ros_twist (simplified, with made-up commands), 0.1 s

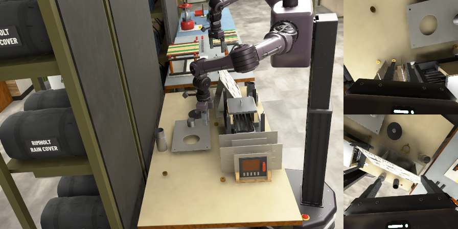R 491 -299 390, 0 0 -100, 74 -67 0, 110. L 418 344 243, 0 0 -100, -2 -100 0, 30. Base. Camera 18 1668 1061, 35 -80 -48, -94 -33 -14

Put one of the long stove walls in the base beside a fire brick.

right_twist: {linear: {x: 0.017, y: 0.010, z: -0.005}, angular: {x: -0.03, y: 0.02, z: 0.00}}
right_gripper: {position: 0.110}
left_twist: {linear: {x: 0.014, y: 0.008, z: -0.009}, angular: {x: 0.00, y: 0.00, z: 0.00}}
left_gripper: {position: 0.030}
cmd_vel: {linear: {x: -0.074, y: -0.045}, angular: {z: 0.16}}
